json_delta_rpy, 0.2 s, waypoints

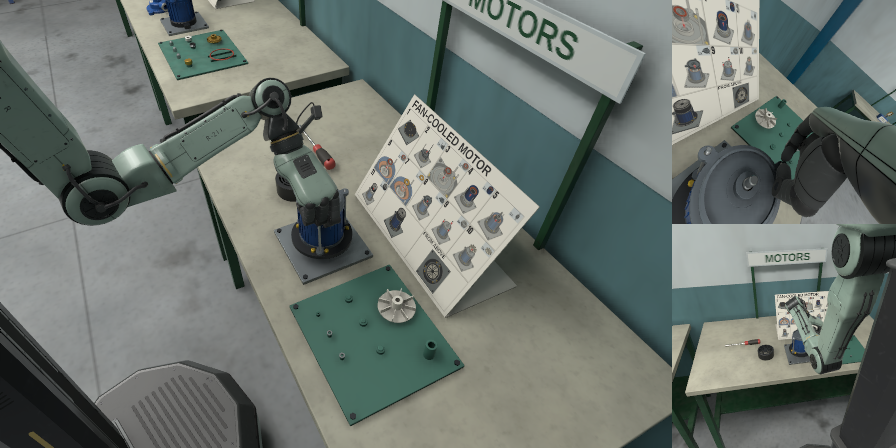R 502 -179 142, -1 0 -100, -11 -99 0, 0, tips 22 43 129, 24 68 131, 8 54 77, -13 52 68. Base. Camera 77 -704 835, 46 51 -72, 74 -67 0

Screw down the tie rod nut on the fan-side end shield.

{"arm": {"position": {"x": -1.7, "y": -0.7, "z": 0.2}, "rotation": {"roll": 0.3, "pitch": -0.4, "yaw": 20.0}, "grip": 0.03, "thumb": {"thumb_x": -0.1, "thumb_y": -2.4, "thumb_z": 0.0}, "index": {"index_x": -1.0, "index_y": 2.7, "index_z": 0.0}, "middle": {"middle_x": 0.0, "middle_y": 0.0, "middle_z": 0.6}, "ring": {"ring_x": 0.0, "ring_y": 0.0, "ring_z": -0.1}}}
